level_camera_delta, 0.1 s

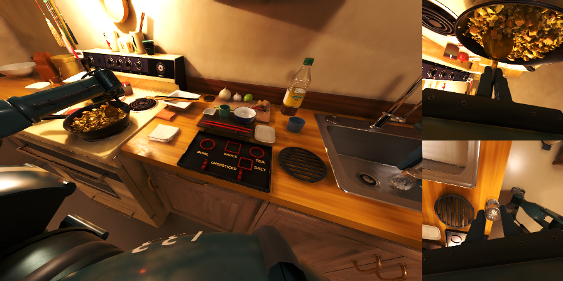R 410 235 165, 0 100 1, 8 1 -100, 28. L -454 281 567, -62 57 54, -65 1 -76, 8. Base. Head 20 42. Camera 422, 0 67 74, 100 0 0

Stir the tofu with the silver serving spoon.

R500500500500500500491 L490500467499500500492
